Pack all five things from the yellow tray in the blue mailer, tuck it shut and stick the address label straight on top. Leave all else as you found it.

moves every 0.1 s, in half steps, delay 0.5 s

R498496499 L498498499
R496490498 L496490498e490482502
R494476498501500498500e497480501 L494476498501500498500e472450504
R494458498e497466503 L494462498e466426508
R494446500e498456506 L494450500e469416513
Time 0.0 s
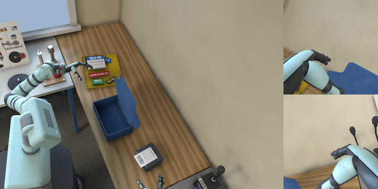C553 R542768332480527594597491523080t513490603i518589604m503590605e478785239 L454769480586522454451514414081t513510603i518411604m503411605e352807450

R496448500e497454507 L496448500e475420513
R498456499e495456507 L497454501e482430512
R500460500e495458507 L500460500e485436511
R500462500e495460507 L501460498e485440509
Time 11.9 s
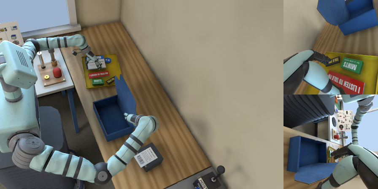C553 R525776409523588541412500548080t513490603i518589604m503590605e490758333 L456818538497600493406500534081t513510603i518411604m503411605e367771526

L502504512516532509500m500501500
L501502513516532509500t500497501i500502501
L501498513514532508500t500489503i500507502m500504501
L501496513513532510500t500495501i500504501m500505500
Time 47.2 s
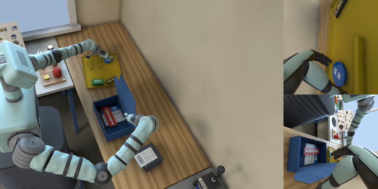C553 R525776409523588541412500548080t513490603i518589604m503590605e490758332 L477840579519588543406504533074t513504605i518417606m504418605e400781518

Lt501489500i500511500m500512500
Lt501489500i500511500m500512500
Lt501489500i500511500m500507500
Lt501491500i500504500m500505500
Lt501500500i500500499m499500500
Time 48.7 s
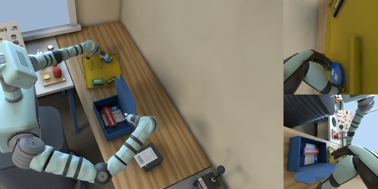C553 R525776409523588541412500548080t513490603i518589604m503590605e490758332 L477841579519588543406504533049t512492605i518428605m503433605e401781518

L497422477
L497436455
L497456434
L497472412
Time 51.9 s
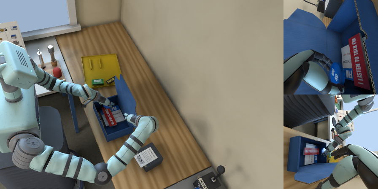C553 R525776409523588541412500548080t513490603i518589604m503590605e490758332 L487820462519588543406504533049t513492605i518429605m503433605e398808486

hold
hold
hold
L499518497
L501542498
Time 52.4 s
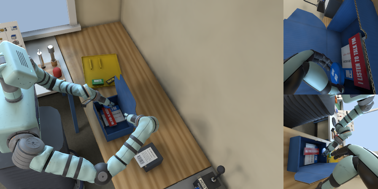C553 R525776409523588541412500548080t513490603i518589604m503590605e490758332 L487820463519588543406504533048t511492605i518429605m504433605e398808487

L501556498t502489499m500504499
L499558497
L498546499
L498530499t501491500i500507500m500503500
L498514499t500497500i500502500m500501500
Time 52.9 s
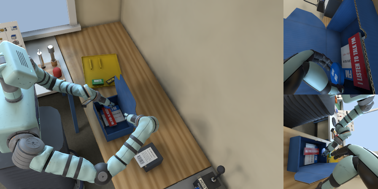C553 R525776409523588541412500548080t513490603i518589604m503590605e490758333 L487822463519588543406504533048t511492605i518429605m504433606e397808487

Lt499500500i500499500m500499500
Lt500501500i500498500m500498500
Lt500502500i500498500m500497500
Lt500503500i500498500m500497500
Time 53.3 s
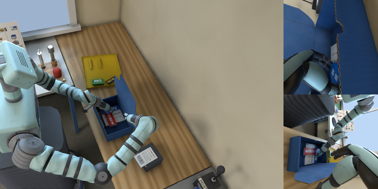C553 R525776409523588541412500548080t513490603i518589604m503590605e490758332 L487834462519588543406504533048t512492604i518429605m503433605e394809487

Lt500506500i500495500m500492500
Lt501507500m500491500
Lt501507500i500497500
L498494499t502505500
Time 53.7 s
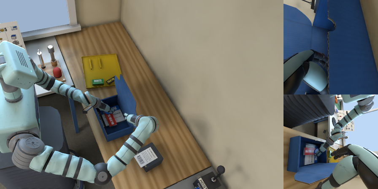C553 R525776409523588541412500548080t513490603i518589604m503590605e490758333 L487836462519588543406504533051t512494605i518427605m503432605e394809487

L498476499t501502500
L496454498t501498500
L485430494500502500500t500496500e510498502
L474412489500504500500t500497500
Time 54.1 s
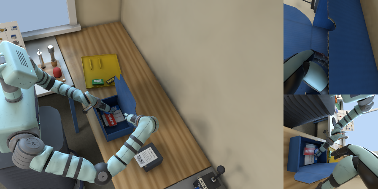C553 R525776409523588541412500548080t513490603i518589604m503590605e490758333 L487836462519588543406504533063t512499605i518423605m503424606e394809487

L463406491500506500500
L457412500500506500500t500498500i500502500m500502500
L450428516500508500500t500498500m500501500
L446448536500510500500t500493500i500504500m500502499
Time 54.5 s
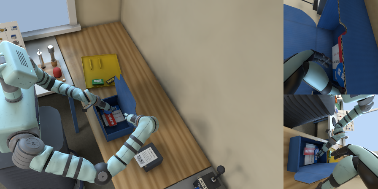C553 R525776409523588541412500548080t513490603i518589604m503590605e490758333 L487829462519588543406504534067t513501605i518422605m503422605e395809487

L442468556501510498500t500496500i500504500m500504500
L438482572501512498500t500498500i500502500m500501500
L443490580501512498500t500494500i500505500m500503500
L458498580500512500500t500496500m500504500
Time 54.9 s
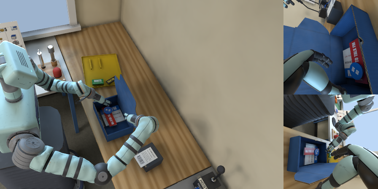C553 R525776409523588541412500548080t513490603i518589604m503590605e490758333 L479810461522588541408505538063t513499605i518423605m503423605e395809486

L482506579500512500500i500505500m500505500
L507514578500512500500t500498500m500505500
L533520577499514502500t500497500i500502500m500501500e497474529
L551526575499514502500t500499500m500502500e526484521
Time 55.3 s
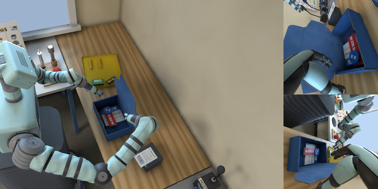C553 R525776409523588541412500548080t513490603i518589604m503590605e490758333 L466804474527588539412506547056t513494605i518427605m503425605e383806496

L560530575499512502500t500497500i500502500e540486519
L565530574499512502500t500501500i500499500e551486517
L565528572497512501500i500499500e559486514
L563530572499512502500e565488510
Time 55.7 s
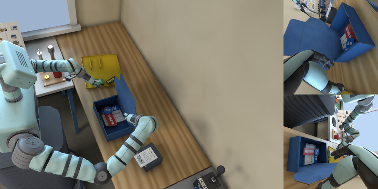C553 R525776409523588541412500548080t513490603i518589604m503590605e490758333 L465807492530588536417506555047t513490605i518432605m503430605e368796508

L559530568499514502500e567490506
L550530562499512502500
L538532561500510500500
L522534557500510500500
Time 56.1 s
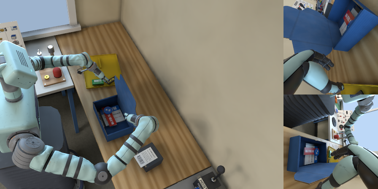C553 R525776409523588541412500548080t513490603i518589604m503590605e490758333 L479814509532590531423505563044t513489605i518433605m503432605e376792513

L503532545502508501500
L490524528502506501500
L491512511
L496502500
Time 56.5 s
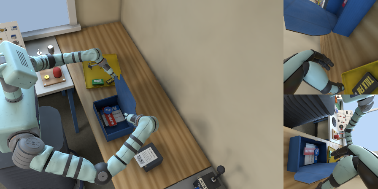C553 R525776409523588541412500548080t513490603i518589604m503590605e490758332 L491822525533591526429506570045t513490605i518432605m503432605e390789515

hold
hold
hold
hold
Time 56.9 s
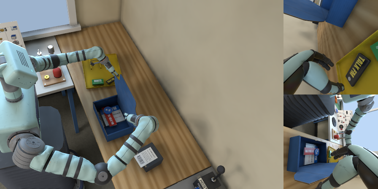C553 R525776409523588541412500548080t513490603i518589604m503590605e490758332 L492828534535591524433506574045t513490605i518432605m503432605e396788514

hold
L499496497
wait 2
L496516498
L496538500
L495542502
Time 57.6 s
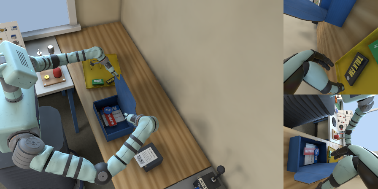C553 R525776409523588541412500548080t513490603i518589604m503590605e490758332 L492829534535591525433505574045t513490605i518432605m503432605e396788514

L496536500500498500500
L496530498
L496522498
L499508497
hold
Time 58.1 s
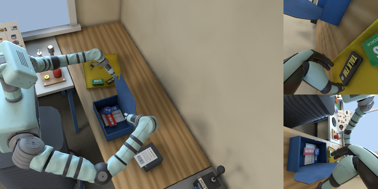C553 R525776409523588541412500548080t513490603i518589604m503590605e490758332 L492834534535591524433506574045t513490605i518432605m503432605e397790513

L498500499
L498500499t501497500i500503500m500503500
Lt501492500i500508500m500508500
Lt501488500i500512500m500512500
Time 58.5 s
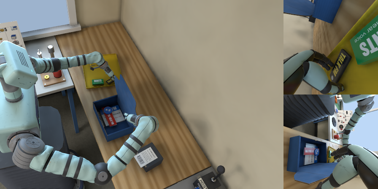C553 R525776409523588541412500548080t513490603i518589604m503590605e490758332 L491841534534591525432506574045t512490605i518432605m503432605e398792510

Lt501488500i500511500m500511500
Lt501493500i500506500m500505500
Lt501499499i500503499m500500499
Lt501494498i500505498m500500499
Lt501490498i500508498m500502499
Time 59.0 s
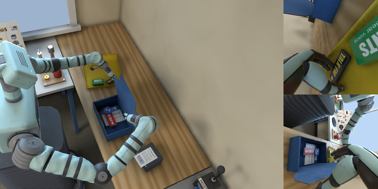C553 R525776409523588541412500548080t513490603i518589604m503590605e490758332 L491841534534591525432505573042t512489605i518434605m503434605e398792510

Lt501488498
hold
Li499509498m500503499
hold
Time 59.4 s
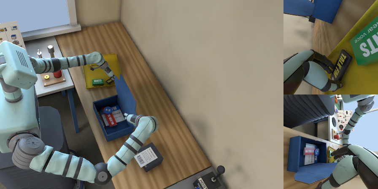C553 R525776409523588541412500548080t513490603i518589604m503590605e490758332 L491841534535591525432506573030t512483605i518440606m503442605e398792510

hold
L498482499
L498462499
L497438492500502500500t501493499i500507499m501502500
L492422484500504500500
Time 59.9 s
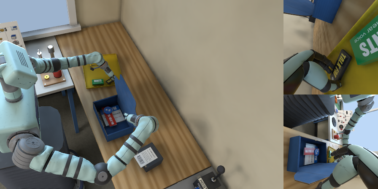C553 R525776409523588541412500548080t513490603i518589604m503590605e490758332 L491841534535591525432506573028t512482604i518440605m503442605e398792510

L482432465501506498500t501492499
L476450447501506498500t501491498i500508498
L471462429501508498500t501489498
L465468416499508497500m500502499e458510496
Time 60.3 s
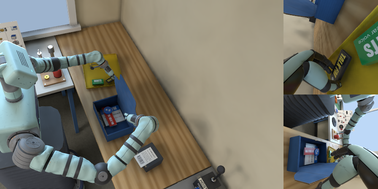C553 R525776409523588541412500548080t513490603i518589604m503590605e490758332 L491837534534591525432505573028t512482604i517440605m503442605e397791512

L462470409499508497500t502489498e460512492
L462470404499510497500e466508494
L466474404498510499500e477508493
L476478406500510500500e491510490
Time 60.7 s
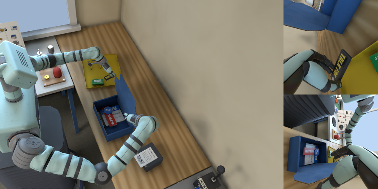C553 R525776409523588541412500548080t513490603i518589604m503590605e490758332 L488824527536590524435505576028t512482605i518440606m504443605e390788515

L491482406500510500500e512514488
L507486404498508499500
L525492404497508501500t501490498
L537496405499510502500t501492499i499506499m500501500
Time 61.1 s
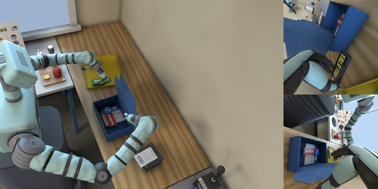C553 R525776409523588541412500548080t513490603i518589604m503590605e490758332 L481817508539589523440506580028t512482604i518441605m504443605e380790515

L543498407499510502500t501491498i499507499e575520464
L545498408497508501500t501490498m500502500e574520457
L543498412497508501500t501489498i500509498e570514455
L538502418499508502500e564510455
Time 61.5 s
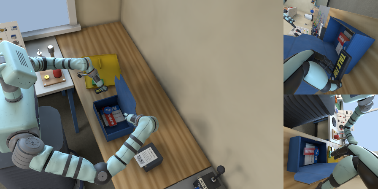C553 R525776409523588541412500548080t513490603i518589604m503590605e490758333 L479814487540589521445506583028t512482604i518441605m504443605e381793512

L534510423499508502500e556510454
L531516431500508500500
L524518447
L515518465498504499500
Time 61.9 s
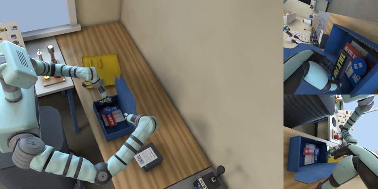C553 R525776409523588541412500548080t513490603i518589604m503590605e490758333 L488814466540590517451506587028t512482604i518440606m504442605e397797505

L505510483498502499500
L500502496t501491498i499508498
Lt501493499i499506499m500501500
hold
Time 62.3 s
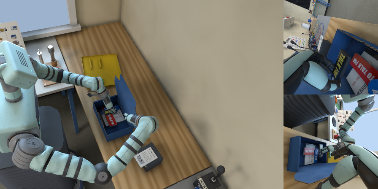C553 R525776409523588541412500548080t513490603i518589604m503590605e490758332 L497817449540591515456505590028t512482604i518440606m504443605e409800495

hold
hold
L497496501
L497498503
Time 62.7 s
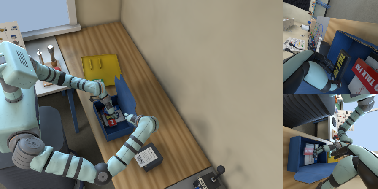C553 R525776409523588541412500548080t513490603i518589604m503590605e490758332 L499820444540591514457505590028t512482604i518440606m504443605e411801491

hold
hold
hold
L499518497500502500500
L500542496
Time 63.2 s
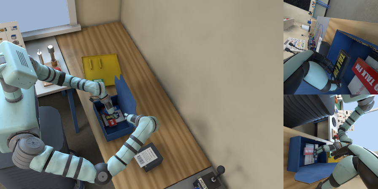C553 R525776409523588541412500548080t513490603i518589604m503590605e490758332 L499820444540591514457506590029t512482604i518440606m504443605e411801491

L500554496500502500500
L499558497
L498546499e490514483
L498528499t501493499i500506499
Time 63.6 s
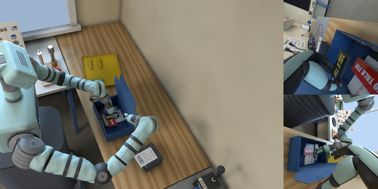C553 R525776409523588541412500548080t513490603i518589604m503590605e490758332 L499821444540591513457506590029t512482604i518440606m504443605e411801491

L498512499t500498500i500502500
L497504501t500501500i500499500m500499500
Lt500501500i500498500m500498500
Lt500502500i500498500m500497500
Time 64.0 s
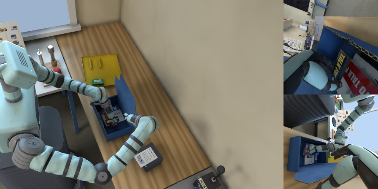C553 R525776409523588541412500548080t513490603i518589604m503590605e490758332 L499833444540591513459505591029t512482604i518440606m504443605e408803489

Lt500502500i500497500m500496501
L498498499t500506500i500494500m500491501
Lt501507500i500495500m500490500
Lt502507500m500494500
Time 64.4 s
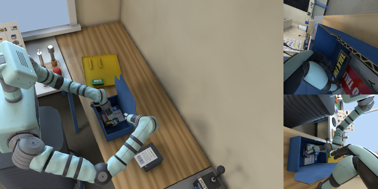C553 R525776409523588541412500548080t513490603i518589604m503590605e490758332 L499836443540591513459506591030t512484605i518439606m503443605e407805487

Lt502506500m500498500
L497492501t502504500i500500499m500501500
L497476501t502503500
L497452501t501499500
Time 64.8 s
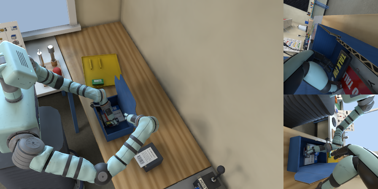C553 R525776409523588541412500548080t513490603i518589604m503590605e490758333 L499836443540591513459505591038t511486604i518435606m503436606e407805487

L498424499497498501500t500496500
L498410506495494502500t499498500i500498500m500498500
L488422523491488501500e504486521
L479442541487484499500t500503500i500496500m500496500e479496524
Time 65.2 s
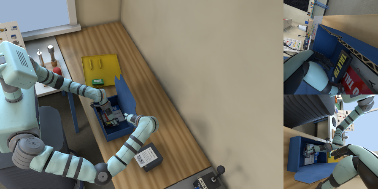C553 R525776409523588541412500548080t513490603i518589604m503590605e490758332 L499835443540591513458505591047t513492604i518433605m503433606e407804487

L469464559484480498500t500506500i500494500m500494500e455504529
L462478571480474496500t500503500i500497500m500497500e435510527
L458488580478472495500t500507500i500494500m500493500e419510523
L453494587476472495500t500502500i500498500m500498500e414506521
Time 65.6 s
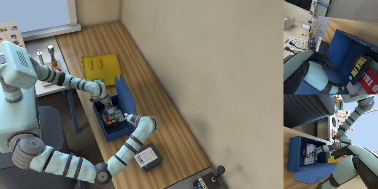C553 R525776409523588541412500548080t513490603i518589604m503590605e490758332 L499819445539591512455508589045t513490604i518432605m503432606e411801491

L453496589478472495500t500507500i500493500m500493500e413504516
L454496589478470495500t500502500i500498500m500498500e417502511
L454496589479470493500t500507500i500493500m500493500e420500506
L455500588479472493500t500511499i500490500m500489500e426498502
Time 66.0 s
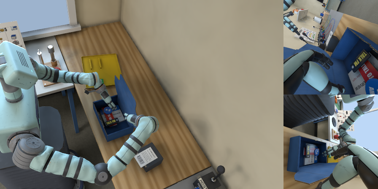C553 R525776409523588541412500548080t513490603i518589604m503590605e490758332 L492812458540592506441520578054t513494605i518427605m503427606e401802497

L460504581479474498500t500511498i500490499m500489499e440494499
L467506575480476502500t500507499i500493499e456492501
L475508565480478511500t500503499e476486512
L481510557479480519500m500499500e491482522
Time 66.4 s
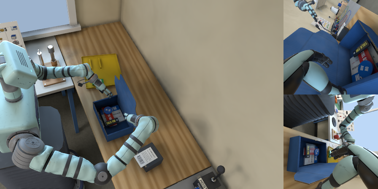C553 R525776409523588541412500548080t513490603i518589604m503590605e490758332 L482811478543590499427535559064t513499605i518422605m503422606e382802501

L482510555478482521500e496480524
L484512554478482521500
L484514554478482521500
L484516554478482521500
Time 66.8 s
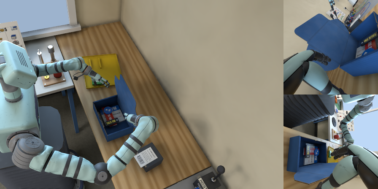C553 R525776409523588541412500548080t513490603i518589604m503590605e490758333 L474812495543590492418543537081t513510603i518411604m503411605e367801502

L485514552478484521500
L486514548478484521500
L486514544477482523500
L487516542478482521500
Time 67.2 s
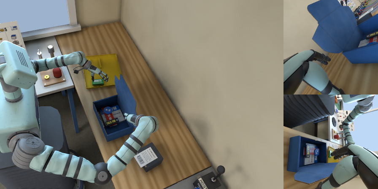C553 R525776409523588541412500548080t513490603i518589604m503590605e490758333 L470816507530593481407533518081t512510603i518410604m503410605e366797507

L483522547483482515500
L479526552487484510500
L480528544488486508500
L483524530491486505500
